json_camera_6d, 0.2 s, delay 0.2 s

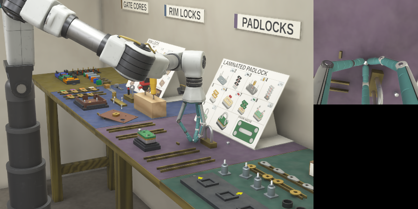R 137 128 1853, 1 97 26, 99 -4 11, 7, tips 0 -10 199, 9 6 199, -8 4 199. Base. Camera 628, -1 -96 -26
{"arm": {"position": [0.137, 0.128, 1.853], "rotation": [-0.114, -0.258, 0.959, 0.993, -0.041, 0.107], "gripper": 0.007, "thumb": [0.000, -0.010, 0.199], "index": [0.009, 0.006, 0.199], "middle": [-0.008, 0.004, 0.199]}, "base": [0.000, 0.000, 0.000]}

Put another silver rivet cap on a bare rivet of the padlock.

{"arm": {"position": [0.131, 0.106, 1.844], "rotation": [-0.122, -0.258, 0.958, 0.992, -0.044, 0.115], "gripper": 0.000, "thumb": [0.000, -0.006, 0.198], "index": [0.001, 0.000, 0.196], "middle": [0.000, 0.000, 0.196]}, "base": [0.000, 0.000, 0.000]}
